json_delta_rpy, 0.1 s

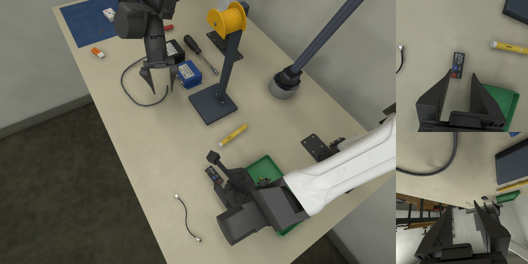R 420 -144 93, 24 64 -73, -94 35 0, 50. L 398 167 36, -3 -41 -91, -99 -8 7, 45. Camera 548 231 589, -27 -35 -90, -86 52 5

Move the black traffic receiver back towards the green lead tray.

{"left": {"position": {"x": 4.9, "y": -0.3, "z": 19.9}, "rotation": {"roll": -0.1, "pitch": -1.5, "yaw": 0.0}}}
